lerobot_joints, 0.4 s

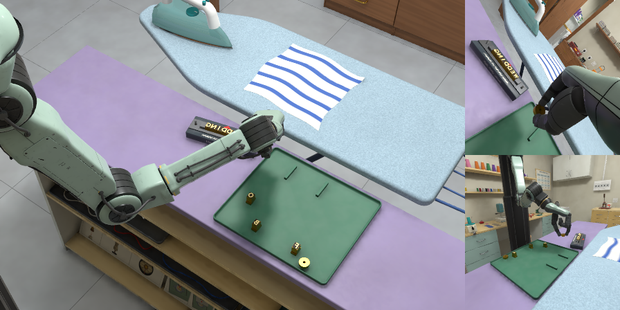R joints 5 16 88 33 -74 -63, 668 67 109, 20 0 -98, 58 81 12, 9, tips 19 37 148, 21 75 150, 8 54 76, -13 51 67. Torso joints 762. Camera 43 -875 1408, 31 57 -76, 87 -49 -1
{"j1.pos": 5.1, "j2.pos": 16.1, "j3.pos": 87.9, "j4.pos": 33.4, "j5.pos": -74.1, "j6.pos": -62.6, "grip.pos": 7, "thumb_x.pos": 19.2, "thumb_y.pos": 36.7, "thumb_z.pos": 148.2, "index_x.pos": 20.8, "index_y.pos": 74.8, "index_z.pos": 150.2, "middle_x.pos": 8.4, "middle_y.pos": 54.1, "middle_z.pos": 76.2, "ring_x.pos": -13.4, "ring_y.pos": 51.3, "ring_z.pos": 66.9, "t1.pos": 761.9}

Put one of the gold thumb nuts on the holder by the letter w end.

{"j1.pos": -2.6, "j2.pos": 26.6, "j3.pos": 72.1, "j4.pos": 33.0, "j5.pos": -80.0, "j6.pos": -64.5, "grip.pos": 0, "thumb_x.pos": 21.2, "thumb_y.pos": 54.2, "thumb_z.pos": 142.6, "index_x.pos": 23.8, "index_y.pos": 56.2, "index_z.pos": 144.2, "middle_x.pos": 8.3, "middle_y.pos": 53.3, "middle_z.pos": 76.7, "ring_x.pos": -13.3, "ring_y.pos": 51.3, "ring_z.pos": 66.8, "t1.pos": 761.9}
